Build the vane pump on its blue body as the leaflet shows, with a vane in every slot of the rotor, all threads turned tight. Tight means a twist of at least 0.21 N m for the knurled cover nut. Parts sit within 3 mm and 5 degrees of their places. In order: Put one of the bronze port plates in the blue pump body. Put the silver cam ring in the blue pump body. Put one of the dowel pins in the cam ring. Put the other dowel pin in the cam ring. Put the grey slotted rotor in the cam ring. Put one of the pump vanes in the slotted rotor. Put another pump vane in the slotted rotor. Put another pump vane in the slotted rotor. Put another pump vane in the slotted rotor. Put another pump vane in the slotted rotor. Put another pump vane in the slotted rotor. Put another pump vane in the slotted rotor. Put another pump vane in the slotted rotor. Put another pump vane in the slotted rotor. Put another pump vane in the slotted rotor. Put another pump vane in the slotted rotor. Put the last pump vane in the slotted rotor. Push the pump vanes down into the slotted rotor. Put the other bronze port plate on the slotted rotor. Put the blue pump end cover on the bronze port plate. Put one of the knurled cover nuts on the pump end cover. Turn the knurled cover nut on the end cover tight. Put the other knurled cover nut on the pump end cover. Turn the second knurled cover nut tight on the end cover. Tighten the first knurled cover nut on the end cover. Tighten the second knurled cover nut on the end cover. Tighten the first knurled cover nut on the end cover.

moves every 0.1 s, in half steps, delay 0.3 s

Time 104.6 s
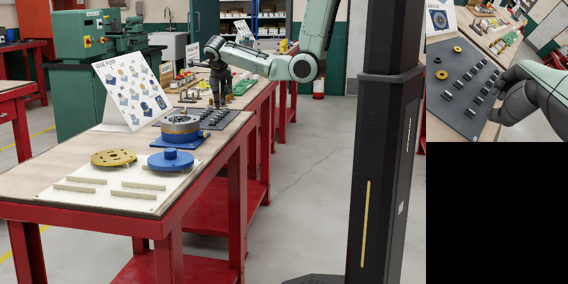C518 R508603694501600504519495598029t519532649i531581650m508580650r487549579e578558616

Rt500498501m500501500r500500501
R500502500498500500500t500497501
Rm500501500
hold
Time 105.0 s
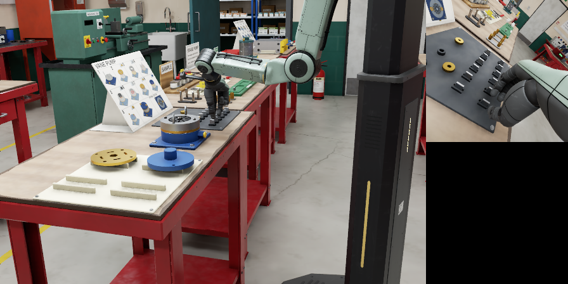C518 R504613688502600506529494595020t520537647i530576650m508576649r487549579e575558617

Rt500502500i500498500m500498500
R497502503t500505500i500494500m500495500
R493504506
R490508508t500504500i500494500m500495500
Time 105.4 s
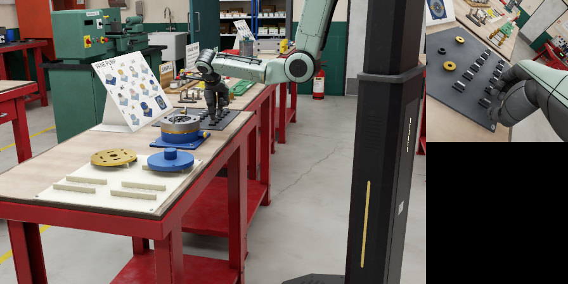C518 R504613688502600505529495595026t520533648i531578650m508579650r487549580e575558617

R488514509500498500500t500504500i500494500m500495500
R492516508i500494500m500495500
R497516505t500504500i500494500m500495500
R498514500t500504500i500494499m500495500
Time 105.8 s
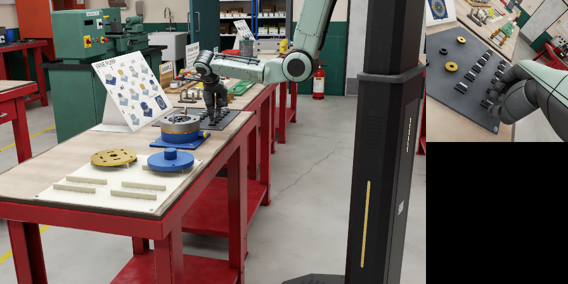C518 R502615690502600505529495595014t520539648i531571650m508573650r487549580e574558618

R500510500t500504500m500495500
Rt500504500i500499500m500495500
Rt500502499i499498499m500499499
Rt500507497i499496498m499498498r500500497
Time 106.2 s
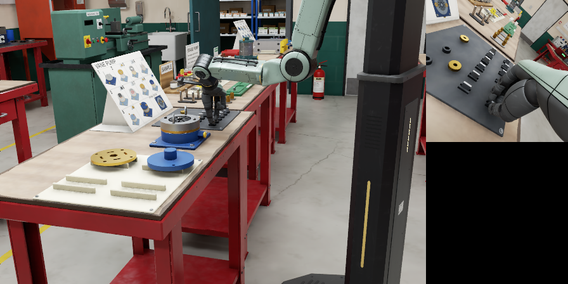C518 R501618690502600505529495596003t520543649i531564650m508566650r487549580e572557618

Rt501510497i498494498m499497498r500500496
Rt501507498i499496499m500497499
Ri499495499r500500497
Rm500497498r500500497
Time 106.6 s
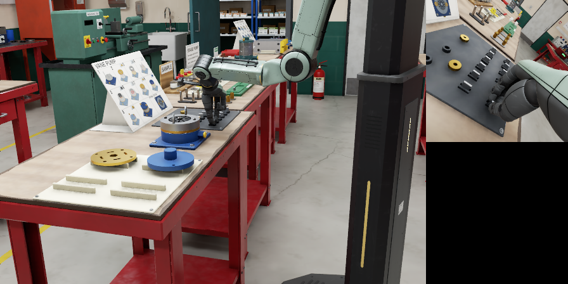C518 R501619690502600505529495596001t520544648i531564650m508565649r487549578e572557618

R500498500r500500497
R500496498r500501497
R499488496r500501497
R496480493
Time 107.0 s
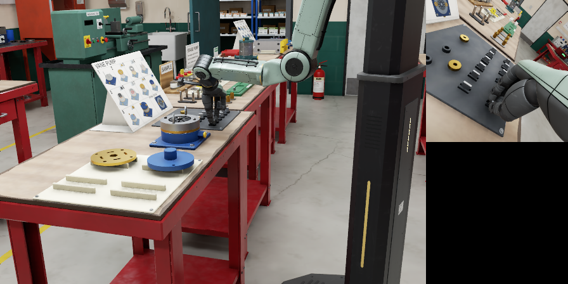C518 R501619690502600505529495596000t520544648i531563650m508564649r487549574e572557618

R490470482500498500500m500498499r500501497
R484458467500496500500
R474446446500494500500
R466438432500492500500t501508498i498495498m499497499r500501498
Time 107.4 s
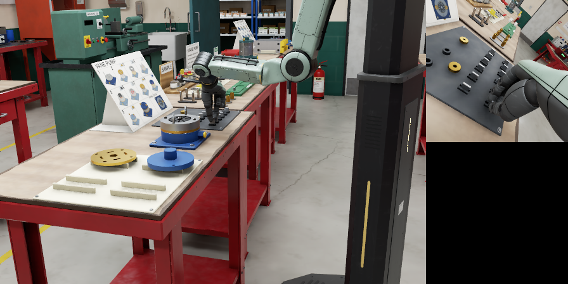C518 R501615689502600505529495596000t520544648i531563650m508564649r487550571e572557618

R462434420500490500500t501509497
R459434415498490500500t501510496i498494497m500496498
R458442411498490500500t501510497m500496498
R458456411498490498500t501510497i499493497m500495498
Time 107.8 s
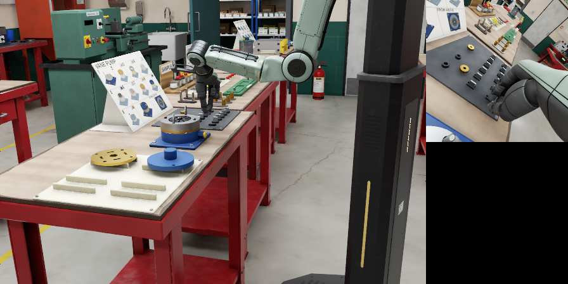C518 R495603676501600506523494597000t520545648i531563650m508565649r486551568e572557615

R459478415498490498500
R460498423498490500500
R470514439498492500500
R481524459
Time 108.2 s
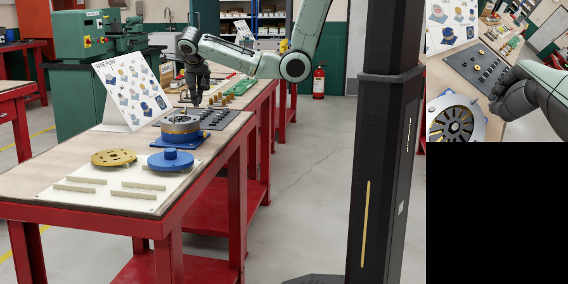C518 R486592657501600505516494599000t519545648i531563650m508564649r486551567e568557612

R489524480498498500500
R497516495
hold
R500502500
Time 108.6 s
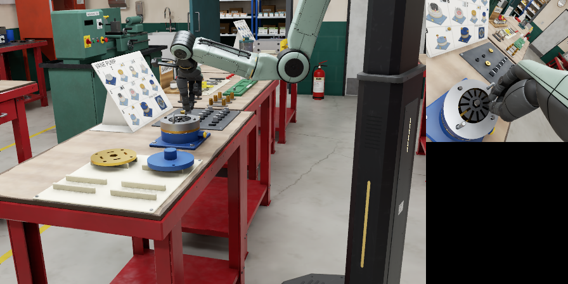C518 R481595645501600505511495599000t519545648i531563650m508564649r486551567e565556609

hold
hold
R500502502500496500500
R501506504500494500500
R503512503500494500500
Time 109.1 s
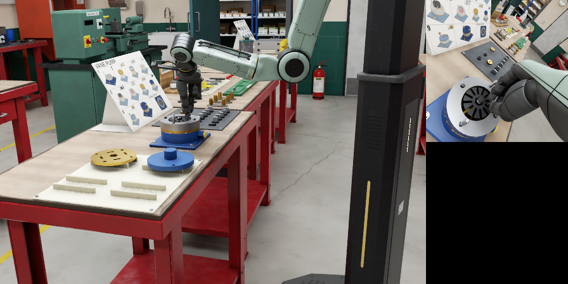C518 R480597645500600505511495599000t519545648i531563650m508564649r486551567e566556609

R503516503500494500500
R502514502500496500500
R500508502500498500500t502511497i498493498
hold
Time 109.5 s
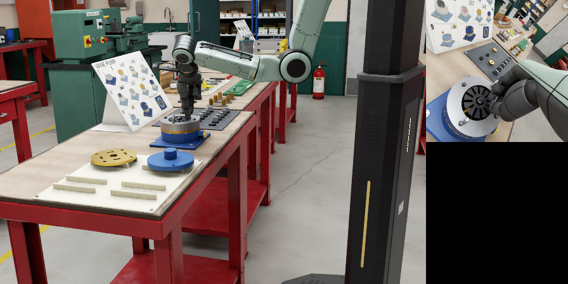C518 R480598645500600505507495600000t519545648i531563650m508564649r486551567e567557609

R500502500
hold
hold
R500504500t501508498i499495498m500497499
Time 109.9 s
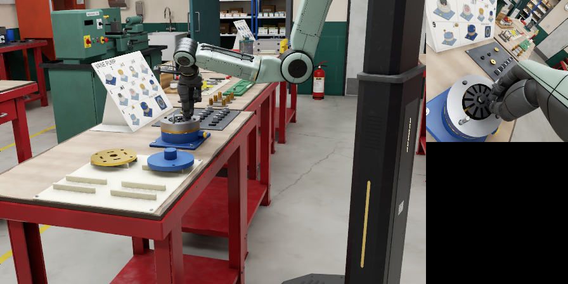C518 R481600646500600505505495600000t520545648i531563650m508564649r486551567e568557609

R500508500t500503499i500498499m500499499
Rt500499500i500501500m500501500
hold
Rt500499500i499501500m500501500
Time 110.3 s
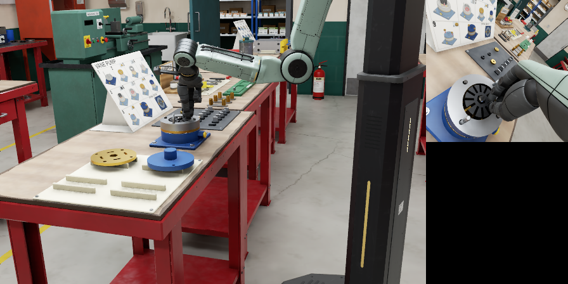C518 R481601646500600505505495600000t520545648i531563650m508565650r486551567e568557609

R500498500i500501500m500501500
R500490500t500497500i500503500m500503500
R500480500t500494500i500508500m500507500r500499503
R500470502t500490500i500512500m500510500r500497507
